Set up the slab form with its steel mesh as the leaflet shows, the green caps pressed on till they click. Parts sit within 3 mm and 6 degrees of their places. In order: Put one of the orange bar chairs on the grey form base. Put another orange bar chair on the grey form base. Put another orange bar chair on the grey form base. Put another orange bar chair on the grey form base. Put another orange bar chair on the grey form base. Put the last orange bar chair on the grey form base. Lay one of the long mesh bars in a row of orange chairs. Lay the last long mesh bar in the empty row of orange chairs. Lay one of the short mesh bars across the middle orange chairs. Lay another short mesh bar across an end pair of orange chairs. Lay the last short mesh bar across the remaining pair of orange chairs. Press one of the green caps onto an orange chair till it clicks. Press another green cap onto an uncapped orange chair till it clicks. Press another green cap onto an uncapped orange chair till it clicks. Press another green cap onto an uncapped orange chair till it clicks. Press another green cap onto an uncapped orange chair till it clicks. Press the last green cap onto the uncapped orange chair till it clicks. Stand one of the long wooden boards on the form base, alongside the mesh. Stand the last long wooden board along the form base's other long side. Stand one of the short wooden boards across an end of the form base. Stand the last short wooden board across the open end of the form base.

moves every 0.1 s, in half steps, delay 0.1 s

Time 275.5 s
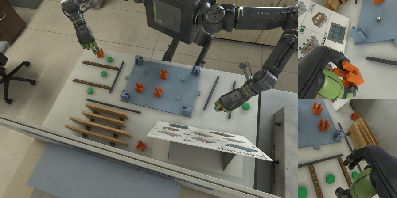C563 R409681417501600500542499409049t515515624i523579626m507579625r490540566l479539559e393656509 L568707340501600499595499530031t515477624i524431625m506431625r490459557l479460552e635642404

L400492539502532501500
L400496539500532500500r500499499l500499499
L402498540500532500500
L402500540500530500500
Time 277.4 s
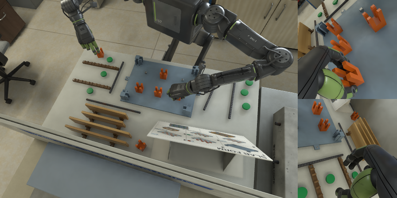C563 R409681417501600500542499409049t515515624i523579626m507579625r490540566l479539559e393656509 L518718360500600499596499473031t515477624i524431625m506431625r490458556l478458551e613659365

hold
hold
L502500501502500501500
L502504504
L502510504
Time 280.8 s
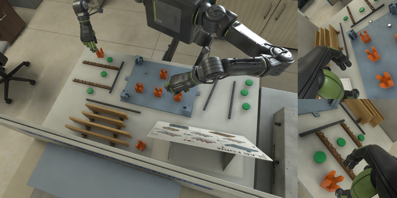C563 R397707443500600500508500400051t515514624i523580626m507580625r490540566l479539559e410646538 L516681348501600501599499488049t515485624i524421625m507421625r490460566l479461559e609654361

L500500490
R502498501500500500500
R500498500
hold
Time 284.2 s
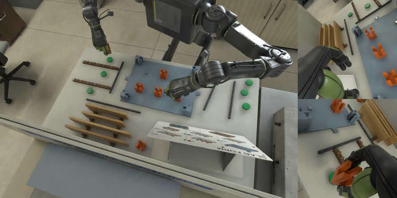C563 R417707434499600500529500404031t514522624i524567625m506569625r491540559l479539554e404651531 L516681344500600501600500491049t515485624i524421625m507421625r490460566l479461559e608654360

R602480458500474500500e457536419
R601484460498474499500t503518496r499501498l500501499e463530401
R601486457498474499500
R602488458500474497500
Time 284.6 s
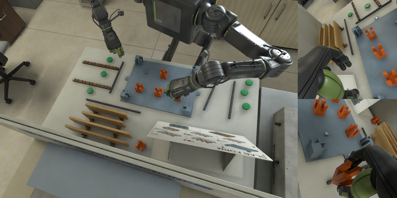C563 R439703425499600500547500412031t515522624i524567625m506569625r490541557l479541552e395659514 L516681344500600501600500491049t515485624i524421625m507421625r490460566l479461559e608654360

R602490458500474500500 L500498500
R602492458500474500500
R602494458500474500500
R601494457498476499500
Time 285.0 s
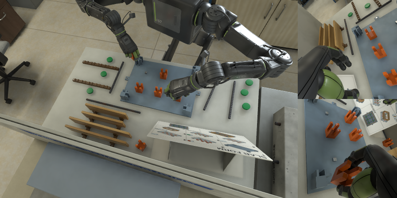C563 R461701415500600500563500422031t515522624i524567625m506568625r490542556l478541551e391666485 L516682343500600501600500491049t515485624i524421625m507421625r490460566l479461559e607654360

R602496458498474499500
R601498460498474499500
R603500461498474499500
R601500460498474499500e563498390
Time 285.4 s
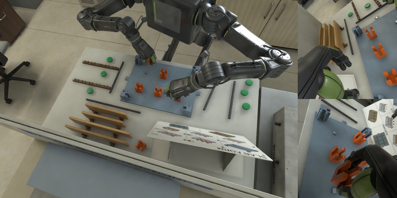C563 R483701405500600500576500436031t515522624i524567625m506568625r490542556l478541551e399670455 L516682343500600501600500491049t515485624i524421625m507421625r490460566l479461559e607654360

R601502460498474499500e571498398
R601506460498474499500
R600510461498476499500
R598516460498476499500
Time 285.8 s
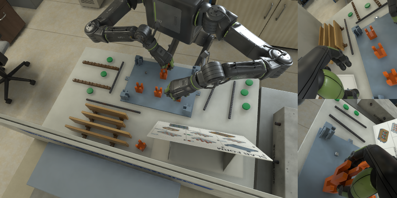C563 R505702396500600500587500451031t515522624i524567625m506568625r490542556l478541551e414670433 L516682343500600501600500491049t515485624i524421625m507421625r490460566l479461559e607654360

R594524462498476499500i498490497m500494498r500501499l500501499
R572536473500478497500e565510461
R541548485500482497500e534498480
R515550493e511504495
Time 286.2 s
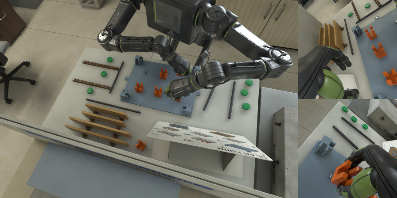C563 R524708388500600500595500468031t515522624i524568625m507568625r490543556l478542551e431672420 L516682343500600501600500491049t515485624i524421625m507421625r490460566l479461559e607654360

R501544498498498499500
R498528503
hold
hold
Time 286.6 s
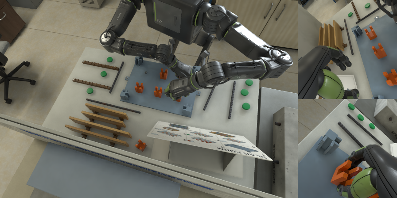C563 R526717387501600500596499471031t515522624i523568625m507568625r490543556l478542551e432674420 L516682343500600501600500491049t515485624i524421625m507421625r490460566l479461559e607654360

hold
hold
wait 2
R499496504
hold
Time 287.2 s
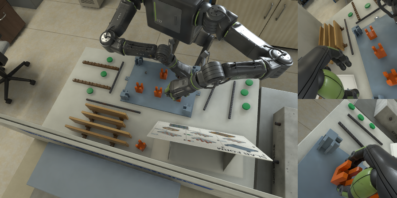C563 R526717387501600500596499471031t515522624i523568625m507568625r490543556l478542551e432674420 L516682343500600501600500491049t515485624i524421625m507421625r490460566l479461559e607654360

hold
R499498502
hold
R500500503503500500500
R500506503506502499500
R502510504506502499500t501518496
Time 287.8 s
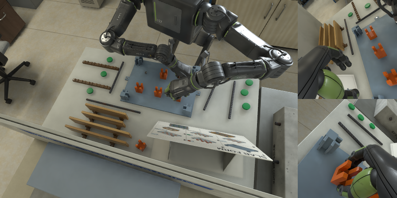C563 R526717387501600501596499471031t515522624i523568625m507568625r490543556l478542551e432674420 L516682343500600501600500491049t515485624i524421625m507421625r490460566l479461559e607654360

R500512503
R500512503
R499512502
R499512502
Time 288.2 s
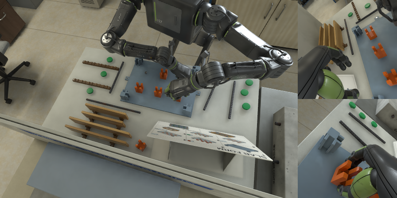C563 R526720387501600503596500471031t515522624i523568625m507569625r490543556l478542551e433676420 L516682343500600501600500491049t515485624i524421625m507421625r490460566l479461559e607654360

R499512502
R500508503
hold
hold
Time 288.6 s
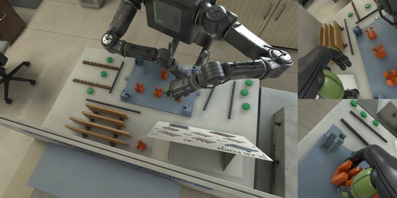C563 R526722387502600503596499470031t515522624i523567625m507568625r490543556l478542551e433678421 L516682343500600501600500491049t515485624i524421625m507421625r490460566l479461559e607654360

R499500502t501509498i499495499m500497499
R499498502t501500500i500500501m500499500
Rt500498500i500502500m500502500
Rt500496500i500504500m500504500
Rt500492500i500510499m500509500r500499502l500499501
Rt500493500i500510500r500498506l501497503
Rt500497500i500506500r500499504l500498504
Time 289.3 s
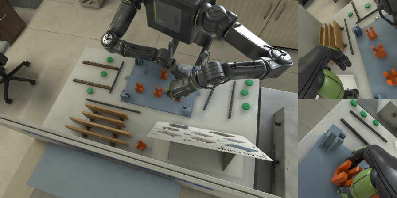C563 R526722387501600503596500470041t515517624i523573625m507573625r490542556l478542551e433677421 L516682343500600501600500491049t515485624i524421625m507421625r490460566l479461559e607654360

R500494503r500499503l501499506 L497498500498498499500t500501500i500499500m500499500
R500480503t500501500r500499505l501499505 L487500491497484500500
R500460503t500501500 L473504483496472499500
R498436503500502500500r500500504l500500502e497458488 L450508481496464499500
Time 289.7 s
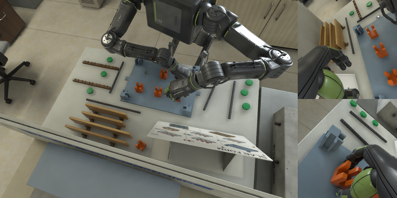C563 R526721387501600503596500470050t515514624i523579625m507578625r490540562l479539557e433677420 L515682342500600500600500495050t515486624i524421625m507420625r490460566l479461559e607654360

R494416505500506500500e492422484 L429510483496464499500e450498464
R480406508500512500500l500500501e477414494 L412504481493464500500
R465406511499516502500e467434508 L407494472493464500500
R444414519499518502500e456450523 L407494458494464498500
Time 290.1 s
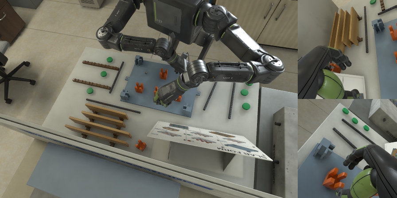C563 R525705387502600503594499466049t515515624i523579625m507578625r490540565l478539559e430663418 L501684337502600497598499521051t515486624i524420625m507420625r490460566l479461559e596654353

R428426522500518500500e440458538 L413498442494462498500
R414442524500518500500 L424508430494462498500
R408454525500518500500e432490560 L438518423494464498500
R404462527500518500500e433500568 L448526418495464496500
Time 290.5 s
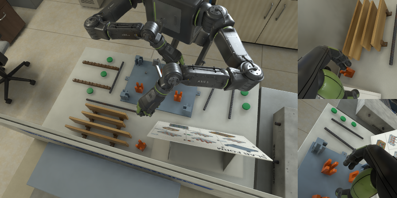C563 R510689391502600502589499454049t515515624i523579625m507578625r490540566l479539559e417654427 L483685325505600494588499547051t515486624i524420625m507420625r490460566l479461559e576653345

R403472528500518500500 L459538416495464496500
R400478529499518502500 L468548415494464495500
R398482528500518503500 L476558421494464495500
R397486529502518501500 L485568432495462496500
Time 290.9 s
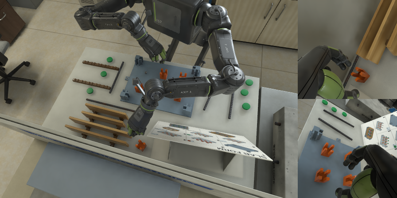C563 R489682397502600501581499442049t515515624i523579625m507578625r490540566l479539559e403654443 L473692307509599493573498569051t515486624i524420625m507420625r490460566l479461559e561655344

R397488529500518500500 L493574445495464496500
R398492528499518502500 L498568469495476496500
R400494529500516503500 L501554488e488516503
R400496529502518501500 L504530498e499508502
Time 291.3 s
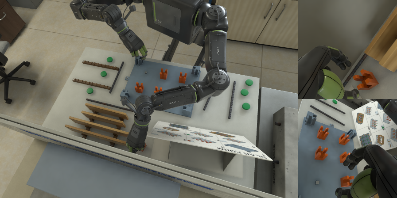C563 R466680403502600500573499431049t515515624i523579625m507578625r490540566l479539559e393655465 L471707295514599493555499584051t515486624i524420625m507420625r490460566l479461559e551661344

R400496526500518500500
R400498526500518500500 L502500501500498500500
R397498526500518503500
R397500526500518503500 L500498503500500500500
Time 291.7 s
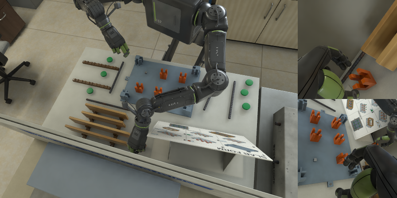C563 R444680409502600500563499422049t515515624i523579625m507578625r490540566l479539559e390656486 L471711295514599492554499584051t515486624i524420625m507420625r490460566l479461559e550662345

R400500526499518502500e508494577
R402502526500518500500e511490567
R408500525500518500500
R424500519500518503500
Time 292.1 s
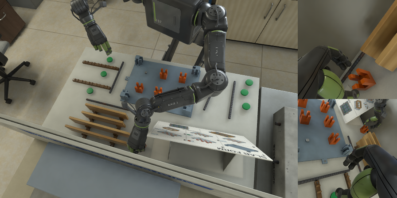C563 R422680414501600499552499415049t515515624i523579625m507578625r490540566l479539559e392655503 L471711295514599492554499584051t515486624i524420625m507420625r490460566l479461559e550662345

R442500515500518503500
R470500508
R492498504
hold
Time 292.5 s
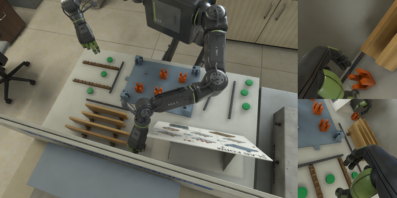C563 R409681418500600500542499409049t515515624i523579625m507578625r490540566l479539559e394655510 L471711295514599492554499584051t515486624i524420625m507420625r490460566l479461559e550662345

hold
hold
R503498500
R504498498
R507498497500502500500
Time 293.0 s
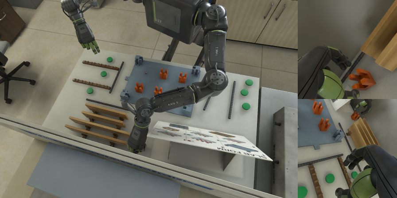C563 R409681418500600500542500409049t515515624i523579625m507578625r490540566l479539559e394655510 L471711295514599492554499584051t515486624i524420625m507420625r490460566l479461559e550662345

hold
hold
hold
L504516501
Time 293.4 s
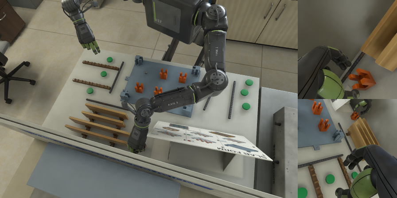C563 R409681417500600500541500409049t515515624i523579625m507578625r490540566l479539559e393655509 L471711295514599492554499584051t515486624i524420625m507420625r490460566l479461559e550662345

L504534501499498502500
L504544501
L503542500t500499500
L502538501t501494500i500503500m500503500
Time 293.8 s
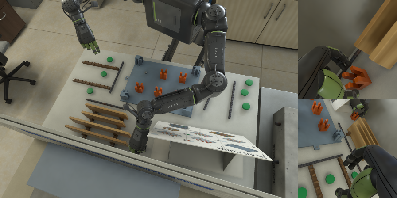C563 R409681417500600500541500409049t515515624i523579625m507578625r490540566l479539559e393655509 L471718295514599492553500585051t515486624i524420625m507420625r490460566l479461559e551665345

L502530501t500495500i500505500m500505500
L502522501t500495500m500505500
L502512501500500500500t500496500i500505500m500505500
Li500504500m500505500
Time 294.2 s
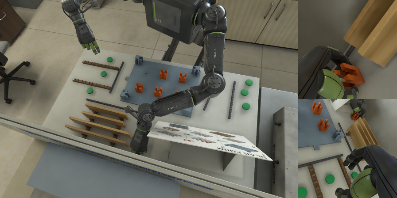C563 R409681417500600500541500409049t515515624i523579625m507578625r490540566l479539559e393655509 L471724295514599492553500585041t515481624i524425625m507425625r490460566l479461559e550668346

Lt500497500i500504500m500505500
Lt500497500i500504500m500505500
L503498500t500497500i500504500m500505500
Lt500501500i500504500m499500500
Lt500494499i500501500m500502499
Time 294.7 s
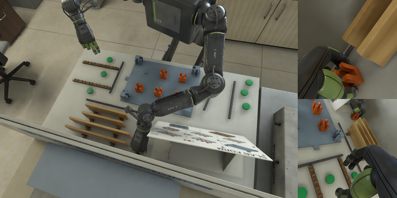C563 R409681417500600500541500409049t515515624i523579625m507578625r490540566l479539559e393655509 L471725295514599492553500585033t515479624i524430625m507430626r490460566l479461559e550669346

Lt501487497i499504499m500505498r500500497l500500498
Lt501481496i499506498m500508497
L503498502t501483496i499507498l501500497
L504498501t501483496i499508498m499509497r500500497
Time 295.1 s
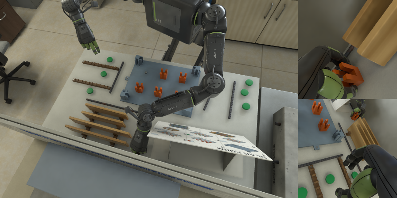C563 R409681417500600500541500409049t515515624i523579625m507578625r490540566l479539559e393655509 L471725295514599492553499585031t515477624i524430625m507431625r490460564l479461558e550669346

L504498501l501499498
Lr500500497l500500498
hold
Lr499500497l500500498
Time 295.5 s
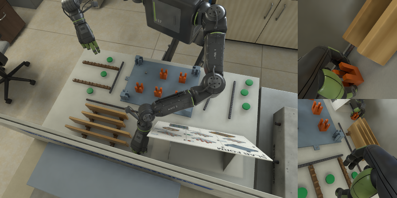C563 R409681417500600500541500409049t515515624i523579625m507578625r490540566l479539559e393655509 L471725295514599492553500585031t515477624i523431625m506431625r491460560l479460555e550669346

L502488501
L502470501
L502442501r500499498l500499498
L502418501e500462493
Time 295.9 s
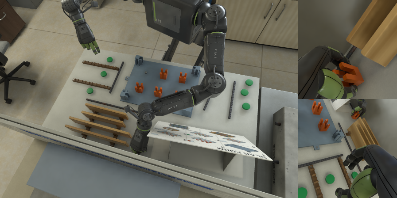C563 R409681417500600500541500409049t515515624i523579625m507578625r490540566l479539559e393655509 L472721295514599492553499585031t515477624i523431625m506431625r490460558l479460553e550668346

L501414513500508500500e512458494
L503430534500518500500
L505448561500526500500r500498499l500499499
L505462588500532500500
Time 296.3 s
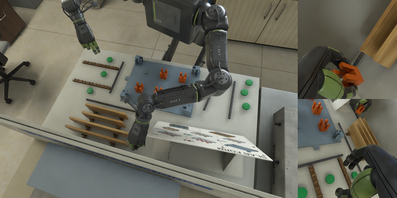C563 R409681417500600500541500409049t515515624i523579625m507578625r490540566l479539559e393655509 L471705300513599490560500580031t515477624i523431625m506431625r490459557l478459551e553660344

L505476605500534500500
L505484610500532500500
L505490610503532500500e524494500
L503492611503532500500e524494500
